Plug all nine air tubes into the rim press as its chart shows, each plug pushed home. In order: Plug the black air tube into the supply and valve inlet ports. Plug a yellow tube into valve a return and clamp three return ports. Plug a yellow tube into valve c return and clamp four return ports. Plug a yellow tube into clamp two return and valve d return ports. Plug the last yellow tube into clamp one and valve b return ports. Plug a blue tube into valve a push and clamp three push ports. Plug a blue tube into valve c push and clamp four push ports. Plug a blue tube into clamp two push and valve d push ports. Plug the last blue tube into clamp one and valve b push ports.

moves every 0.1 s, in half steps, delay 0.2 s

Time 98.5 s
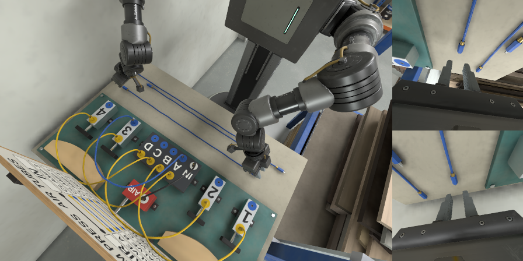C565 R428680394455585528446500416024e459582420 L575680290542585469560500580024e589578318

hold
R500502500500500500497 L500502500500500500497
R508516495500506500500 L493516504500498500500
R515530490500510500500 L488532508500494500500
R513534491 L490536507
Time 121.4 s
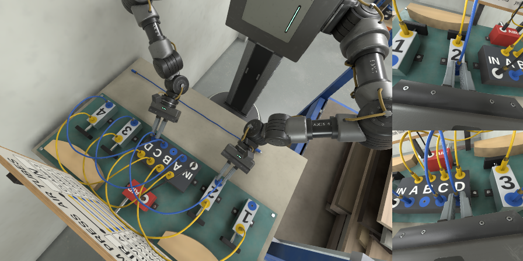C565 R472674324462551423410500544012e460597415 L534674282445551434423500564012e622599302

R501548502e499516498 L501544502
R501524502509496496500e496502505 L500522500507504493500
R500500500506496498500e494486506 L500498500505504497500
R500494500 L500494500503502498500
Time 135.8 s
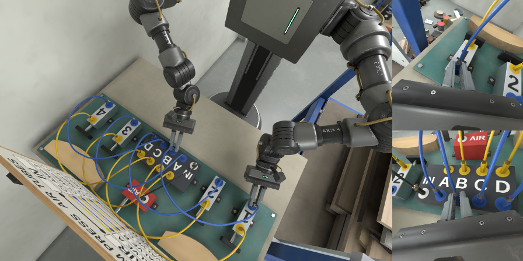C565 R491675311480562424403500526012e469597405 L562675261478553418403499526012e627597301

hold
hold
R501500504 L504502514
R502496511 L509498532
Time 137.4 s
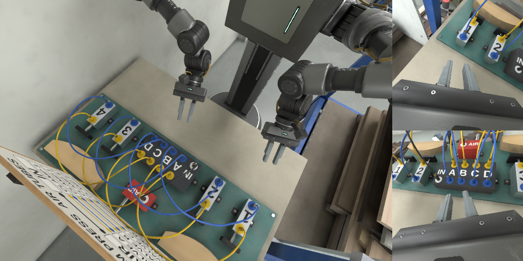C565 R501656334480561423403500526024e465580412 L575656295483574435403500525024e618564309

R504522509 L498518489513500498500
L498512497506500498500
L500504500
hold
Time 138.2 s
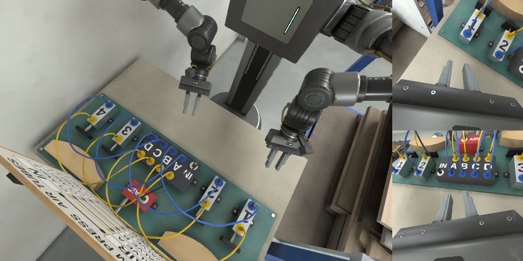C565 R505657340479561424403500526024e468579409 L576657290486584447403500526024e632565307

hold
hold
hold
hold
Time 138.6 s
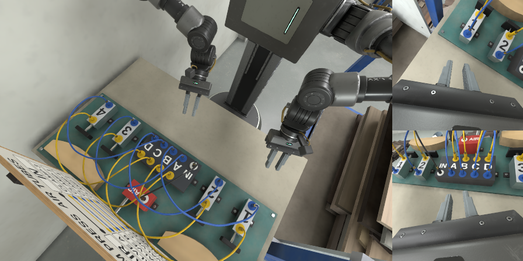C565 R505657340480561424403500526024e468579409 L576657290486584447403500526024e632565307

hold
L500500500
hold
hold
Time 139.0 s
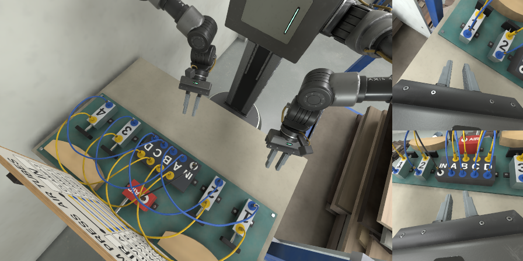C565 R505657340480561424403500526024e468579409 L576657290486584447403500526024e632565307

done
